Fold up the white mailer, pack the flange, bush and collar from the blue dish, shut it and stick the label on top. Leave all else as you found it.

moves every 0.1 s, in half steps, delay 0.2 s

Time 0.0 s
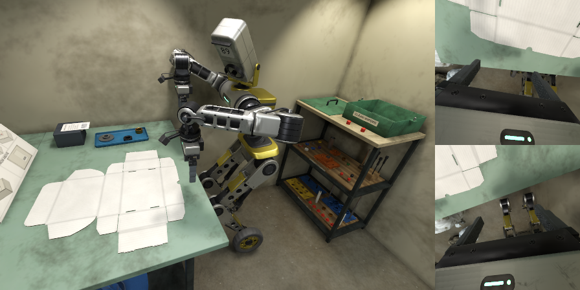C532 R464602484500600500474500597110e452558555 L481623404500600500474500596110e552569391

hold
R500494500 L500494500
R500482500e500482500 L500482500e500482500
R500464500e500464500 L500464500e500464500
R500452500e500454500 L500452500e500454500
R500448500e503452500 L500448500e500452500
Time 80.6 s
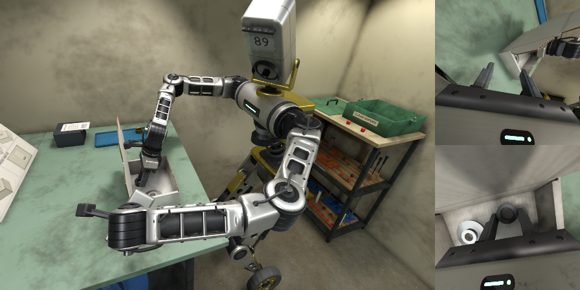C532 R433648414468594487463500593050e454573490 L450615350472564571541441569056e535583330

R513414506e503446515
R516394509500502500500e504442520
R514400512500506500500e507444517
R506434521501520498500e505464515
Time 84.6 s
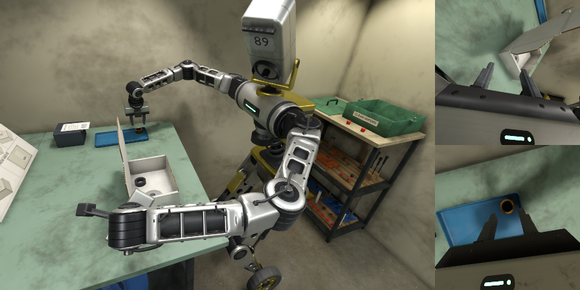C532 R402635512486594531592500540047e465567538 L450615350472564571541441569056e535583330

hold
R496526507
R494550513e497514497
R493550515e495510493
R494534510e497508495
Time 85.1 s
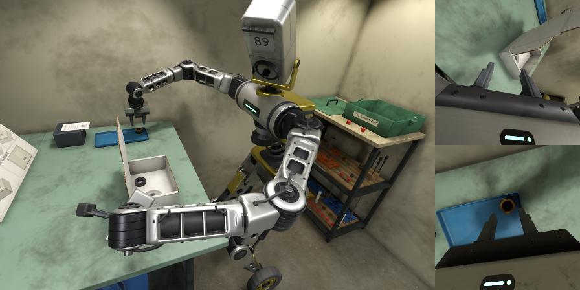C532 R402638513486594531592500540047e464569538 L450615350471564571541441569056e535583330

R495528509
R496526510
R498516506
hold
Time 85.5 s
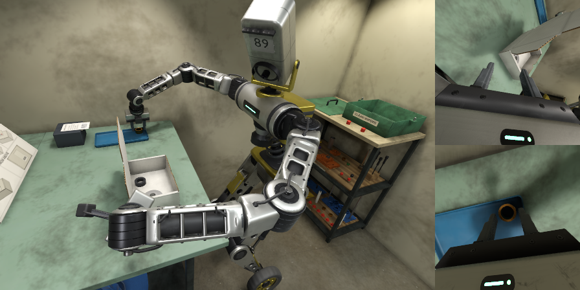C532 R401646515486594531592500540047e464571537 L450615350472564571541441569056e535583330

hold
R500500500500500500460
R500500500500500500460
R500500500500500500463
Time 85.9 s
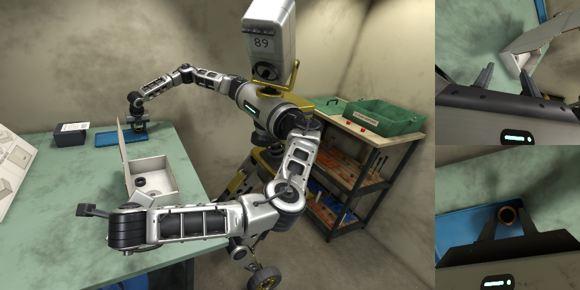C532 R401647515486594532592500540037e464572537 L450615350472564571541441569056e535583330

hold
R500496500
R498478499
R498454496
R502430491
R505422485
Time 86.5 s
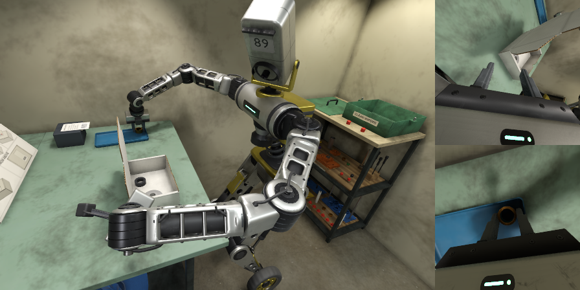C532 R400645515486594531591500540037e464570538 L450615350472564571541441569056e535583330

R505446488
R502480494
hold
hold
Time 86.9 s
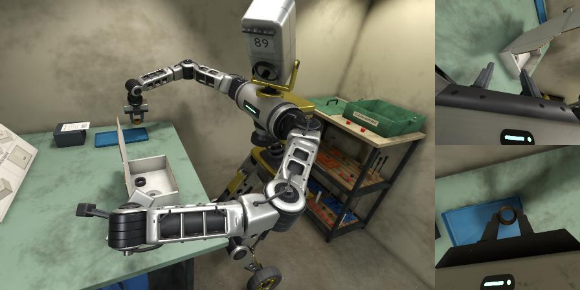C532 R401632513486594531592500540037e465567538 L450615350472564571541441569056e535583330

R507498480500484500500
R515494458500468500500
R520492449500462500500e503486503
R522492450500464500500
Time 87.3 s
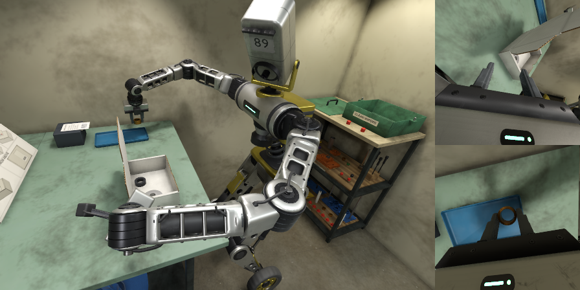C532 R402632510484594530588500547037e466566539 L450615350472564571541441569056e535583330

R522494450500462500500
R520494449500462500500
R519492450500462500500
R520492449498462499500
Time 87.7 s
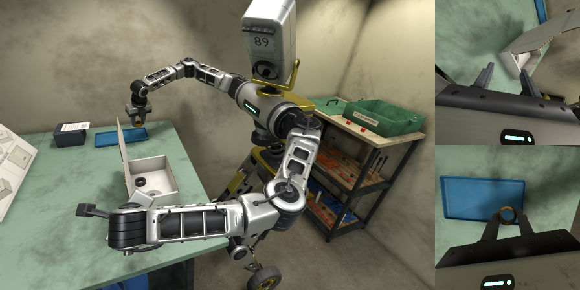C532 R407630499476594525571500570037e466564539 L450615350472564571541441569056e535583330

R520492449498462499500
R522492450500462500500
R521492452500462500500
R519494450500462500500e497490492
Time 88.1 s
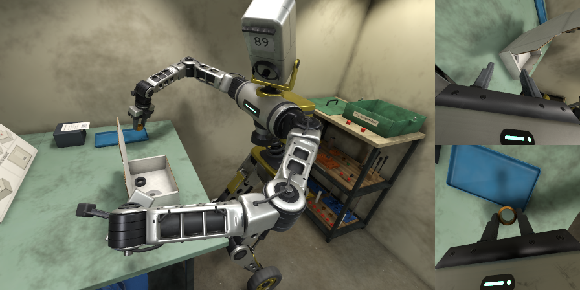C532 R411629488470594517549500587037e466564539 L450615350472564571541441569056e535583330

R520494449500464500500e495488488
R520494449500464500500
R520492449500462500500
R519492450500462500500
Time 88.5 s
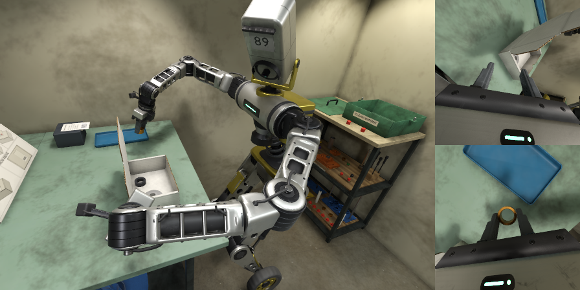C532 R416627478467594508523500597037e465562536 L450615350472564571541441569056e535583330

R521492452498462499500
R521494452498462499500
R520494449500462500500
R523494446500462500500e491490479
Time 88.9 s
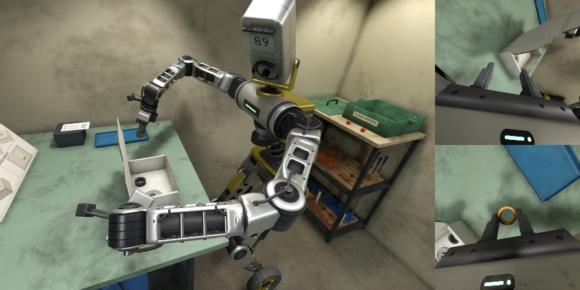C532 R420626467466594498495500600037e463562534 L450615350472564571541441569056e535583330

R531492434500466500500e488486468
R540492421499470502500e482490453
R547494409500482500500e478490436
R550496406500492500500e479486421
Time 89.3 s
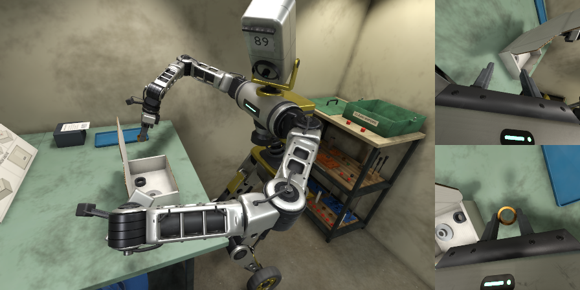C532 R425624454467594489468500595037e461560527 L450615350472564571541441569056e535583330

R554498404e481486412
R554500404e486488409
R552510410
R547528419
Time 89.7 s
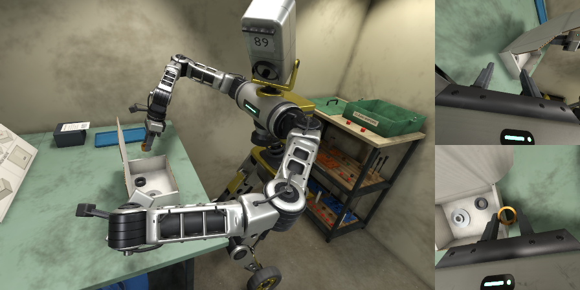C532 R437624433468594488463500593037e457557508 L450615350472564571541441569056e535583330

R529562448
R513592479
R501596498e493546483
R500578500e496536486
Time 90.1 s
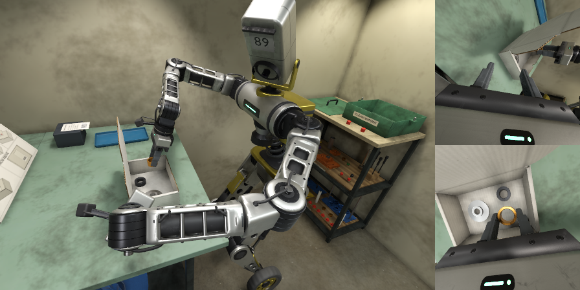C532 R444633419468594488463499593037e455563495 L450615350472564571541441569056e535583330

R500546500
R500520500500500500511
R499506502
hold
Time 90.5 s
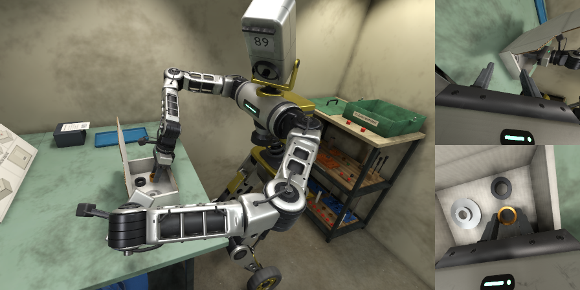C532 R445647419468594487463500593038e454569492 L450615350472564571541441569056e535583330

hold
R500492500
R500456500
R500418500
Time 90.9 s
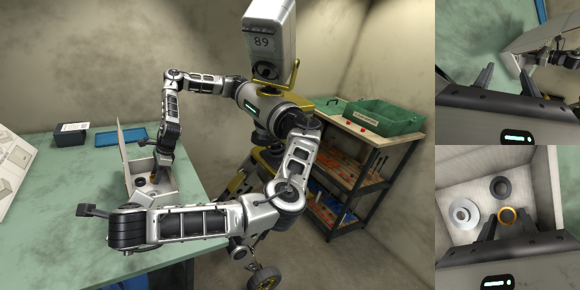C532 R444648419468594487463500593048e454569493 L450615350472564571541441569056e535583330

R499400502498498499500e507446522
R495406506497496497500e508450531
R480430520490488496500
R465456531482480493503
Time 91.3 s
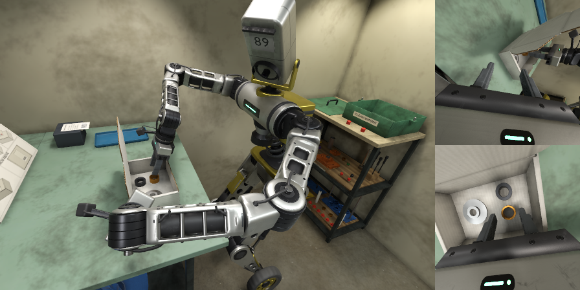C532 R444631419468594486462501592048e456559497 L450615350472564571541441569056e535583330

R457476537479474490500
R457486537479474490500
R459490536478474492500
R459492536478474492500
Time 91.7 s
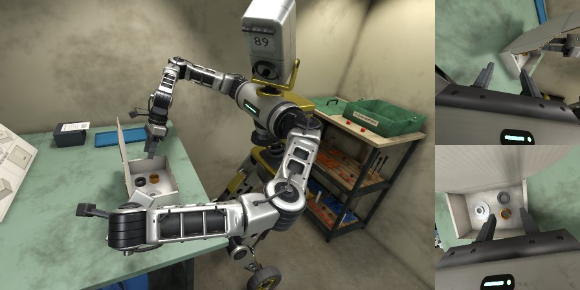C532 R437622426477593470449514585051e457562515 L450615350472564571541441569056e535583330

R457492537478474492500
R457490537478474492503
R457490537478474492500
R459490536479474490500
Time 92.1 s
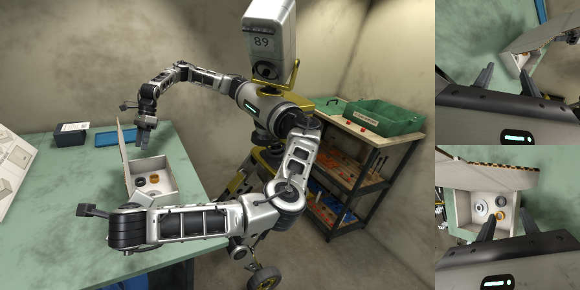C532 R428620434490587452436531570051e460569528 L450615350472564571541441569056e535583330

R459490536479472490500
R460490537478472492500
R460492537478474492500e495518493
R459492536478474492503
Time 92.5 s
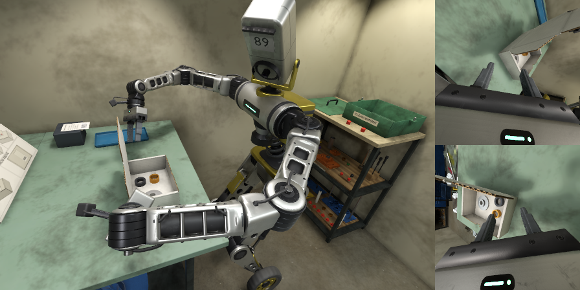C532 R419618442507579439427546550054e461576531 L450615350471564571541441569056e535583330

R457490534480474493500
R460492534481476491500
R476494522488484495500
R493500508496494499500
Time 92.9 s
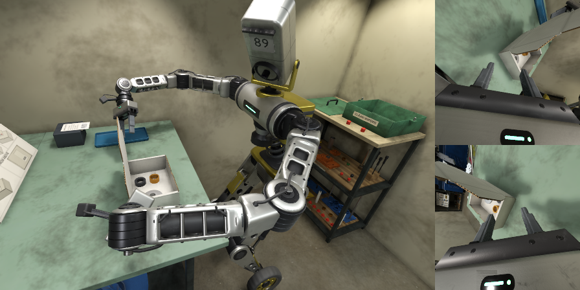C532 R410616450524567430422557528057e458580524 L450615350472564571541441569056e535583330

R500500500
hold
hold
hold
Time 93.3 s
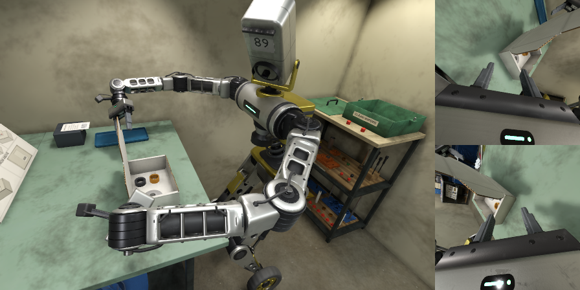C532 R408615451529564429422559522057e457580522 L450615350472564571541441569056e535583330

R485504466 L463506513
R473508434 L430510526
R481510439 L441508528
R498504469 L476502522
R508498488 L495496515
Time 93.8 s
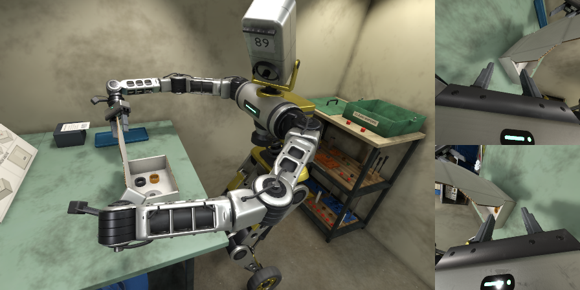C532 R405616443529564429422559521057e455581511 L441617354472564572541441569056e524583337

R508500491 L501500511
R515502495 L507500514
R527502497 L517500520
R534502495499498502500 L522500527
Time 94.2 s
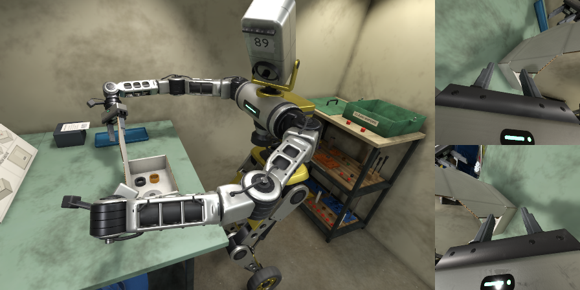C532 R406616441528564429422559522056e455581513 L440616356471564571541441570055e526584336

R538502493497496503500e510498538 L522500530499502504500e534502479
R537500487495492509500 L518500534499508510500e527500484
R537500482491488513500 L514500539497514516500
R532500478487484518500 L507500541496518520500
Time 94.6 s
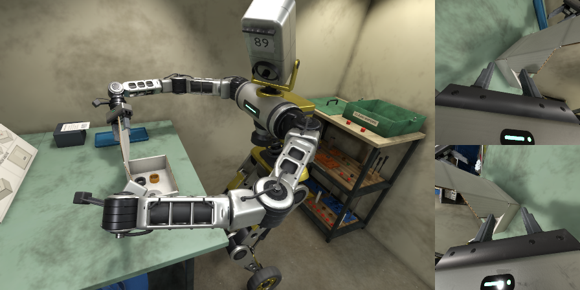C532 R412616441529564429420557519057e457581521 L445616360471564571543443570055e533584332

R528500474486480522500 L502498541495520524500
R526498470485478524500 L496496541494522529500
R523496464485478524500 L490494539494522532500
R517494462485478527500 L486494538495522530500
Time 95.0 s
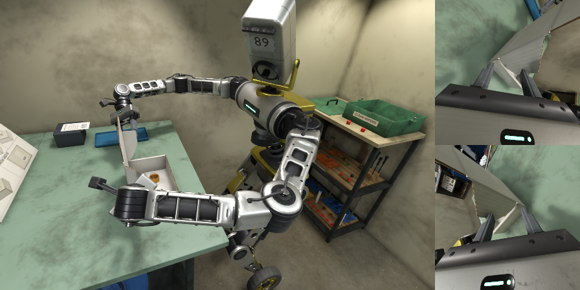C532 R419616436529561427411546504057e458583523 L446616368471562573561453564056e534586331

R511492462485478527497 L481494534494522529497
R507492464485478527500 L480492533492522530500
R506492466485478527494e494500479 L479492530492520530496
R506492466486480525500 L479492530492520528500
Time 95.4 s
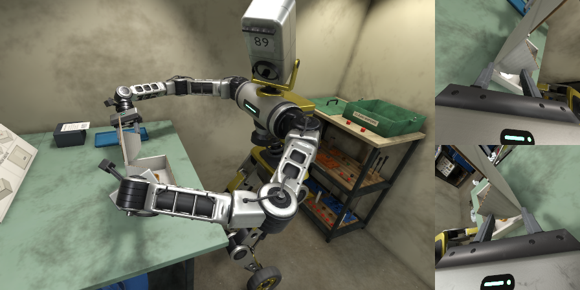C532 R422614429530559425405528484054e457585520 L443614375470559575580472554053e531588333

R505490464488480526490 L479492530491520526490
R506492466490482523500 L479492527490516523500
R503494469493486518484 L482494524493512518483
R500496476495494509500 L483496517496506510500
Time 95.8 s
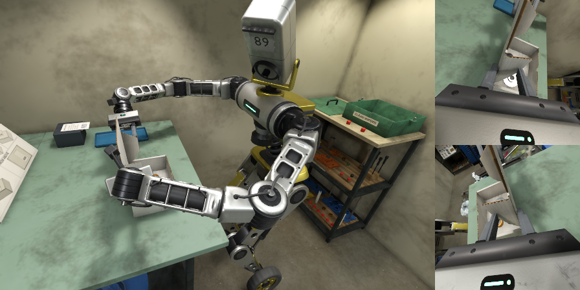C532 R423612422531557424406507467040e456585515 L439612382470557576591493541041e527589336

R497498482497498503490 L487498512499502504490
R499500492500500500475 L493500508499500502490
R504500495 L499500504500500500485
hold
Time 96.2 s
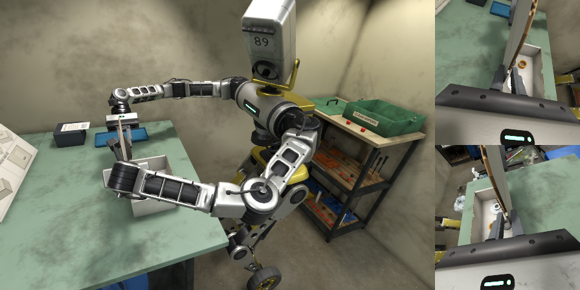C532 R423612417531557424407500462007e455585511 L436612385469557576593500537015e524589338

R501500498500502500500 L500500503
hold
hold
hold
L499500502501498498524
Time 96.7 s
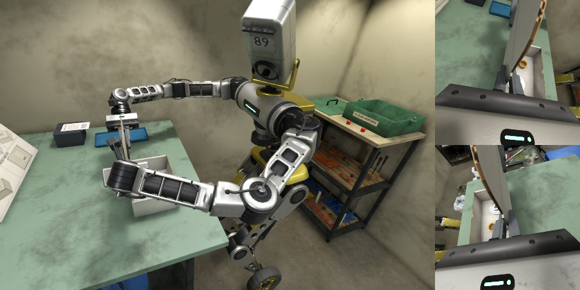C532 R423612417531557424408500462007e455585511 L436612385470558576593500536008e524589338

L497500500
R501500498 L499498492498496499523e505488494
L515488465491498498500
L528474440482498493507
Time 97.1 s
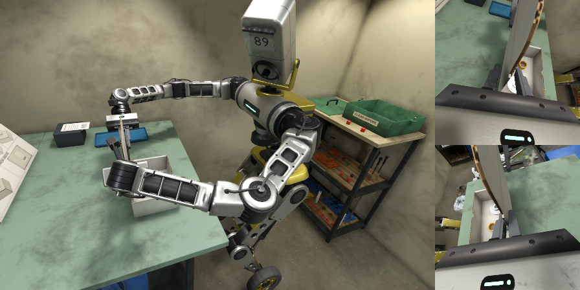C532 R423612417531557424407500462007e455585512 L436612385470558576593499537048e524588338

L525452437477498490500
L514430451474500491507
L495418472474498493500
L481416489473494498506
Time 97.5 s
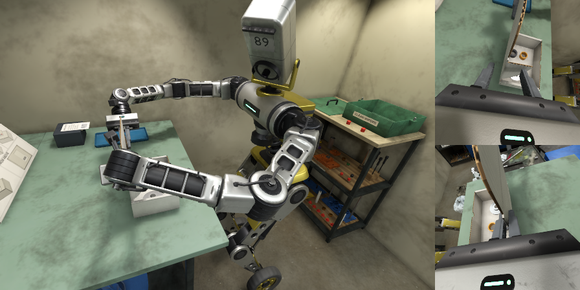C532 R423612417531557424407500463007e455585512 L441602373473570566593500538062e526579335

L472416502472492499500e466424534
L467416508473492500506e462422544
L462422517473492500500
L457436529475492502500
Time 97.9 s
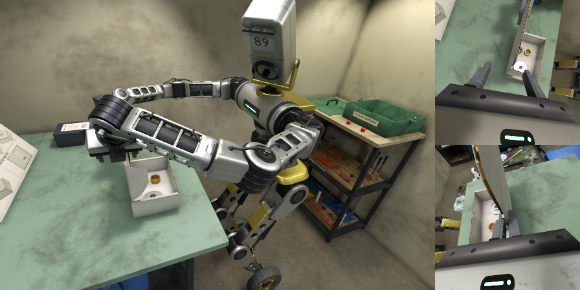C532 R423612417531557424407500463007e455585512 L435584372471582549591507542074e519563342

L452464549477494502500
L450492560483496501500
L468504543490498499500
hold
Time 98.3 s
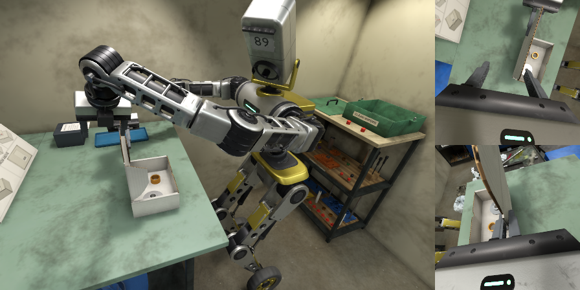C532 R423612417531557424407500463007e455585512 L426575382469589534589515544074e509554357

hold
hold
L497508500499502502500
L496516499
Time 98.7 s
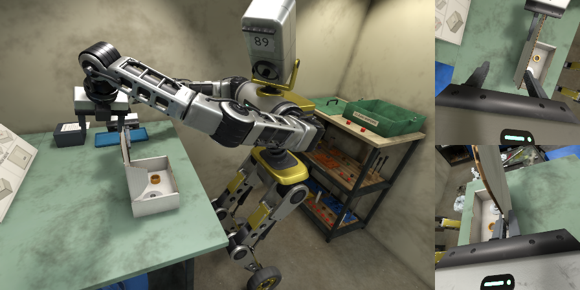C532 R423612417531557424407500463007e455585512 L424575383469589532589515544074e508553360

L497520497500504500500
L500518497
L513516503500504497500
L526516509497502495500
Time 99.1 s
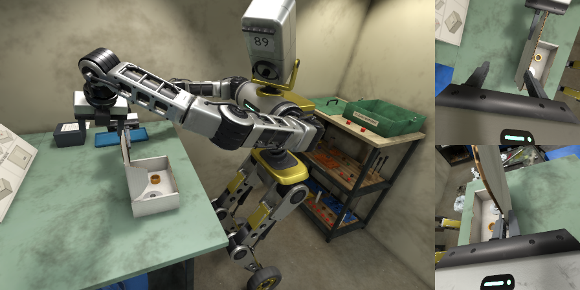C532 R423612417531557424407500463007e455585512 L424579383469589533589516542074e508555359

L535522515492502491500e514500478
L539532516486504485500e512496486
L540544518482506481500
L537556516479504479500
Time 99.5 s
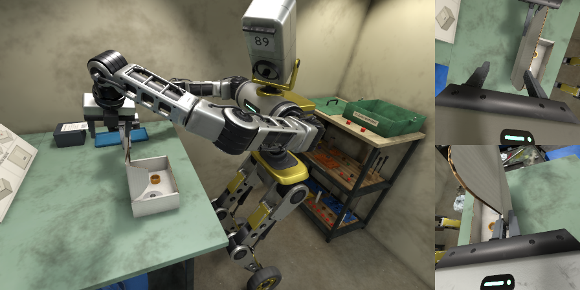C532 R424612417531558424408499462007e455585512 L430581386475592529591512540074e510555355

L528570514474504478500
R498500499500500500525 L519576509471502478500
R498500499500502500500 L510572506472502481500
R495500503500506500527 L506562502473502482500
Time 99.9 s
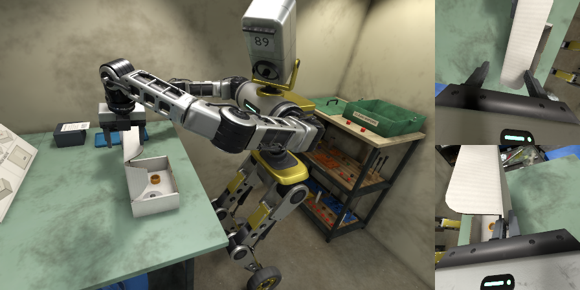C532 R423612417531557424407500463021e455585512 L437593389492599513593503536075e508557359

R487500531506506502500 L502538501482500490500
R479500558510502504500 L500516500
R485500548
R496502517503500500500 L500504500500500500500
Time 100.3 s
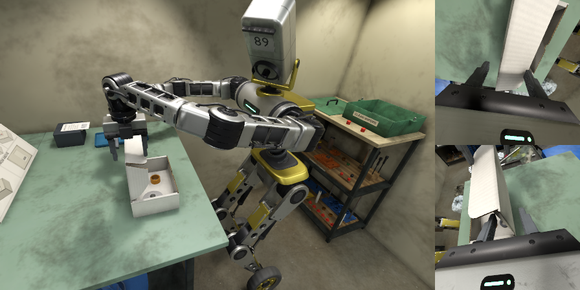C532 R421611423528560425406500465048e456584516 L438601389500600500594500535074e504558364

hold
hold
R500500500
Re500490503
